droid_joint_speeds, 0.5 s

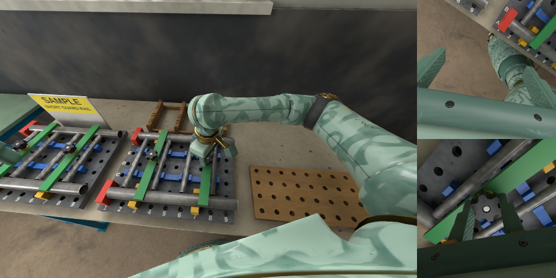R joints 79 29 -82 117 115 -117 -97, 387 -82 107, 0 1 -100, -68 73 1, 34. L joints 169 66 -141 123 -97 114 -172, 347 332 327, 0 -1 -100, 0 -100 1, 110. Torso joints 336. Base. Head -15 51. Camera 140 -20 525, 61 -16 -77, -26 -97 0

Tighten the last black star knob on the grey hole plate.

[0.25, 0.01, -0.28, 0.00, -0.05, 0.34, 1.82, 0.78, 0.00, 0.00, 0.00, 0.00, 0.00, 0.00, 0.00, 0.00, 0.000, 0.000, 0.000, 0.000, 0.00, 0.00]
